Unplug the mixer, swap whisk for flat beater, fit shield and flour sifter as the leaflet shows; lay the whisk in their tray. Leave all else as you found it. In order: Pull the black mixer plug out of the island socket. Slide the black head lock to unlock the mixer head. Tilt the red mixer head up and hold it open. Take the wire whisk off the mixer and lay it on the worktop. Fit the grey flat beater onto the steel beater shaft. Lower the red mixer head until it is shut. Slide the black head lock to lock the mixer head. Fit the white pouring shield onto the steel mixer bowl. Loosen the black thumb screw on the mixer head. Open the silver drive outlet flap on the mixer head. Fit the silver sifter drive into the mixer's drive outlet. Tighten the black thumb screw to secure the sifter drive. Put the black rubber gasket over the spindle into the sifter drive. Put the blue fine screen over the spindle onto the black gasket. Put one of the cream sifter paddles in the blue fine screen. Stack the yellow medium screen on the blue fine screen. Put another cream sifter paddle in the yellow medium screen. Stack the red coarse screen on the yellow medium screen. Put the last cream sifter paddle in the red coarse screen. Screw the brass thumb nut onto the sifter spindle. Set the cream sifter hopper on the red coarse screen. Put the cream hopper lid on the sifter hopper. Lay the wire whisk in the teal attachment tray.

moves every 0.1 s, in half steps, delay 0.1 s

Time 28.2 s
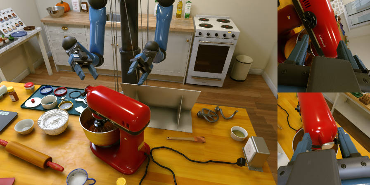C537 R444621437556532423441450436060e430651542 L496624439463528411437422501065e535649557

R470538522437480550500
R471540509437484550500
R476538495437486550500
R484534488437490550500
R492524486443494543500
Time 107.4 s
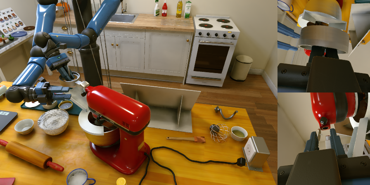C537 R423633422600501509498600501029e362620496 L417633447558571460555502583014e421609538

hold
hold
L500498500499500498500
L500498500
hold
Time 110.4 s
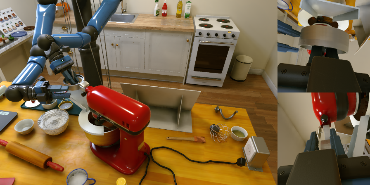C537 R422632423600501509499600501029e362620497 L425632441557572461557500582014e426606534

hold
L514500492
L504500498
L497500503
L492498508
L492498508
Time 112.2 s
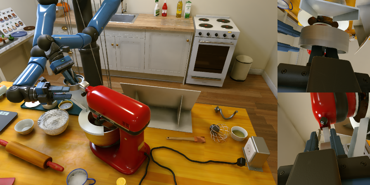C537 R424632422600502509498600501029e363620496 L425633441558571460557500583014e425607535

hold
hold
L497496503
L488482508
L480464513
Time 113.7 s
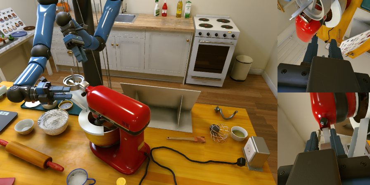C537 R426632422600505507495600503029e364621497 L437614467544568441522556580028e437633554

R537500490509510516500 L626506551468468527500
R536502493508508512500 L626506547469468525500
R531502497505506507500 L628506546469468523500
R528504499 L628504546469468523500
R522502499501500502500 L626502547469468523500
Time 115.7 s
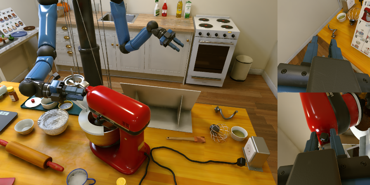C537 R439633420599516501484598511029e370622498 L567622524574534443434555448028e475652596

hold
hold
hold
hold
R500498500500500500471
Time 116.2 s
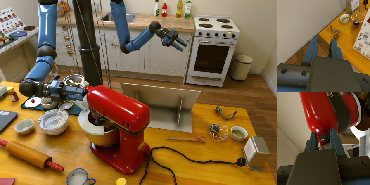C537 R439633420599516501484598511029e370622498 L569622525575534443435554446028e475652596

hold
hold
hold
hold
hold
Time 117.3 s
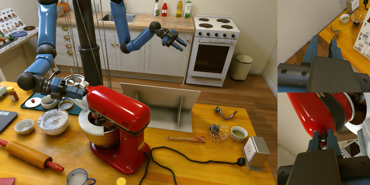C537 R439634420593537505463589525019e371619496 L569622525575534443435554446028e475652596

R498502501536500552500
R499502503528500544500
R499502503521500532500
R499500503512498517500
R498500501503498507500 L498498501
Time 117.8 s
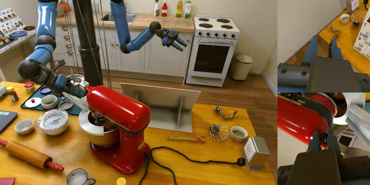C537 R439634420571567519433558546019e379601486 L569622525575534443435554446028e475652595

hold
hold
R498500501500500500510
hold
hold
hold
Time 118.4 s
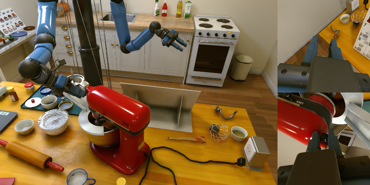C537 R438634420571568520432557546029e379600486 L569622525575534443435554446028e475652595

hold
R502498499491500491500
R502498499482500473500
R501498502473500459500
R500498500466500452500
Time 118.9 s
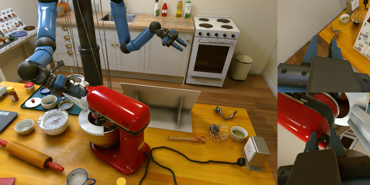C537 R439634420582557512444573539029e375610491 L569622525575534443435554446028e475652595

R500498500463500446500
R500496500462500445500
R500496500468500453500
R502498499477500469500
R502500499487500482500
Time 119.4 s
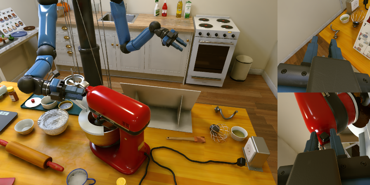C537 R439633420598519501481597513029e370622498 L569622525575534443435554446028e475652595

hold
hold
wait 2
R498498501500500500471
hold
hold
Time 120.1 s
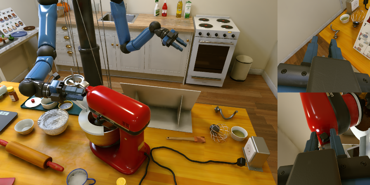C537 R439633420599516501484598511029e370622498 L569622525575534443435554446028e475652595

hold
hold
hold
R501498502502500504500
R501500502512500517500
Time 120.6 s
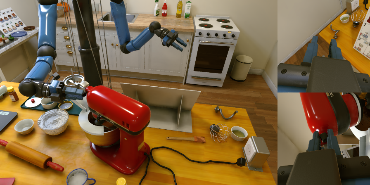C537 R439633420599516501484598511019e370622498 L569622525575534443435554446028e475652595

R501500502523500531500
R501500502530500543500
R501502502535500550500
R501502502536500552500
R501502502534498548500
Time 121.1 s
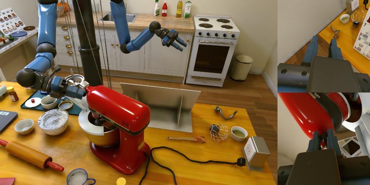C537 R439634420586550509450580534019e375612491 L569622525575534443435554446028e475652595

R501502502526498539500
R499500503516498526500
R499500503508500512500
hold
hold
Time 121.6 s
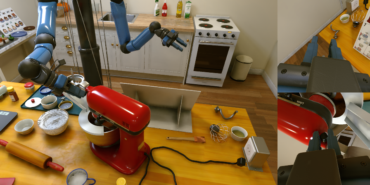C537 R438634420571568520432557546019e379600486 L569622525575534443435554446028e475652595

R501500502500500500510
hold
hold
hold
hold
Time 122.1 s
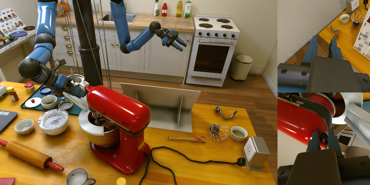C537 R438634420571568520432557546029e379600486 L569622525575534443435554446028e475652595

hold
R500498500496500495500
R500498500488500483500
R499498498481500471500
R500498500474500461500
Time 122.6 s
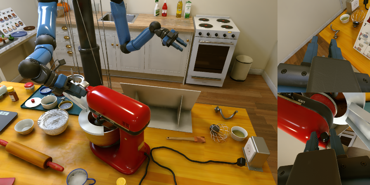C537 R439634420576563516437565543029e377607489 L569622525575534443435554446028e475652595

R500498500470500457500
R500498500468500453500
R500498500469500455500
R500498500476500467500
R500498500486500478500
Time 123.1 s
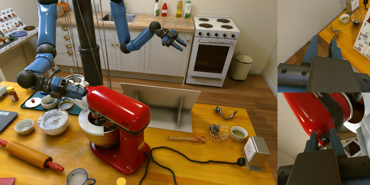C537 R439633420595531503469593521029e371620497 L569622525575534443435554446028e475652595

R502500499493500490500
R501502502
hold
hold
R500498500500500500471
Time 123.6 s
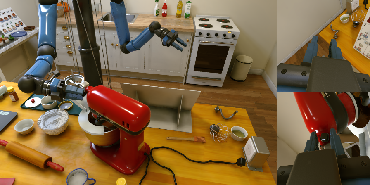C537 R439633420597524502476596516029e370621498 L569622525575534443435554446028e475652595

hold
hold
hold
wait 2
R500498500501500502500
R500498500507500510500
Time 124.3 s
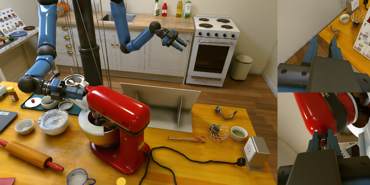C537 R439633420597525502475596516020e370621498 L569622525575534443435554446028e475652595

R500498500515500520500
R500498500521500528500
R500500500523500531500
R500498500518500525500
R500500500512500517500
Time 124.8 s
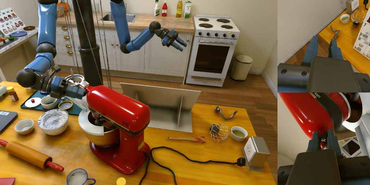C537 R439634420589545507455584530020e373615493 L569622525575534443435554446028e475652595

R500498500507500510500
hold
hold
R500500500500500500500
hold
hold
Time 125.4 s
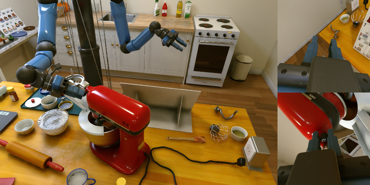C537 R439634420586549509451580533020e374613493 L569622525575534443435554446028e475652595

hold
hold
hold
hold
hold
R500500500500500500510
R500500500500500500508
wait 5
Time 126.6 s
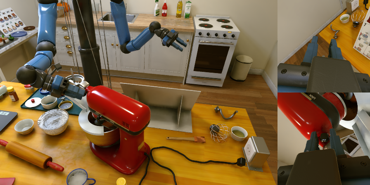C537 R439634420586549509451580533028e374614493 L569622525575534443435554446028e475652595

R487492499
R469480499501500502500
R445476498492498508500
R421480500478494514500
R404502510465488524500
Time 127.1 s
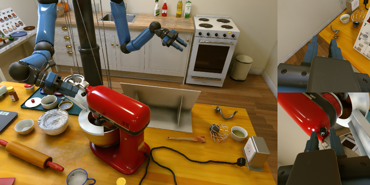C537 R430630419584553508447580529028e371614492 L569622525575534443435554446028e475652595

R393528521457486532500
R392548533455484537500
R399556543457484537500
R411562555460482538500
R426566566461478539500
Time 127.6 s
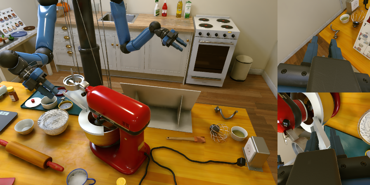C537 R399642428562578489421560487028e362631506 L569622525575534443435554446028e475652595

R454566579461474541500
R483566591465470544500
R514562595471468543500
R536556596479468542500
R548550594484466542500
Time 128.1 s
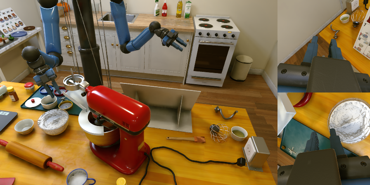C537 R395657449536590477414522454028e364645528 L569622525575534443435554446028e475652595

R551546591486466543500
R542536575491472535500
R528524553495480524500
R515512528498488514500
hold
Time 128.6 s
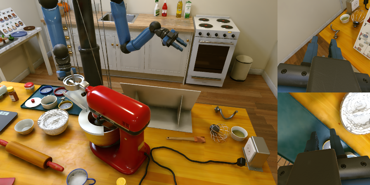C537 R406667470512595473427490432028e369652548 L569622525575534443435554446028e475652595

hold
hold
R500500500
B500503496
B499509486
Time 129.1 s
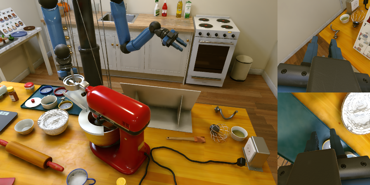C537 R405667470512595473427490432028e369652548 L569622524575534443435554446028e476652595

B499518474
B499526463
B499533452
B499539442
B499545434
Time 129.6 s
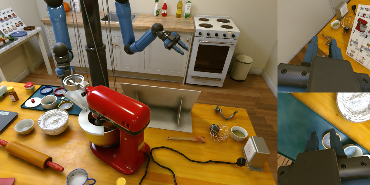C537 R398667477508595471417491445028e375652559 L568622505565534432427554457028e487652590

B499548429
B499550425
B500551424
B500551424
B499549427
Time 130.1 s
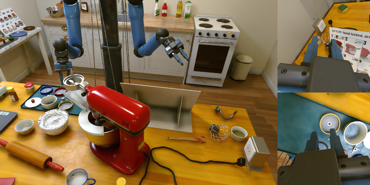C537 R389667490501595470406491467028e386652574 L561622475546534418419554477028e502652579

B499546432
B499541439
B499535447
B499528458
B499521469
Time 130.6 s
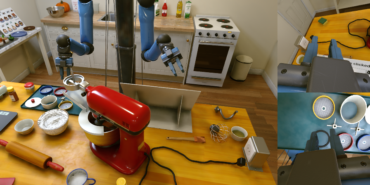C537 R385667504493595471401490491028e403652588 L547622448524534409416553498028e516652561

B499513480
hold
hold
hold
hold
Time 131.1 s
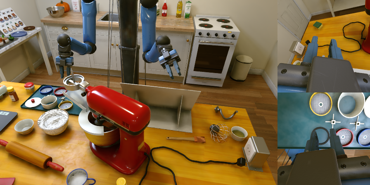C537 R383667507492595471401491495028e406652590 L544622444521534408416554501028e518652558

hold
hold
R508528512508500499510
R510558526515500495500
R510578537519500494500
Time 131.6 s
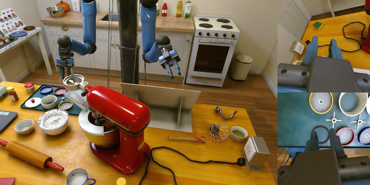C537 R385673509494597477400492494028e406652592 L544622444521534408416554501028e518652559

R511588543524500494500
R512594543525500493500
R513590538524500494500
R510570526517500495500
R507546516512500497500
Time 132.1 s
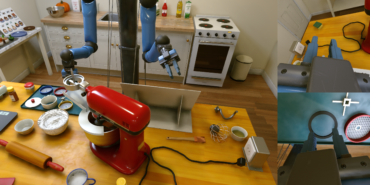C537 R387697519499600498400499493038e408653597 L544622444521534408416554500028e518652559

R503522507
hold
hold
hold
hold
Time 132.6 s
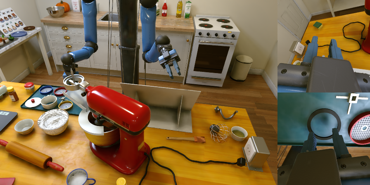C537 R388700520500600500400500493038e408653597 L544622444521534408416554500028e518652558

hold
R497500499
hold
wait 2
R500516500
R499534498
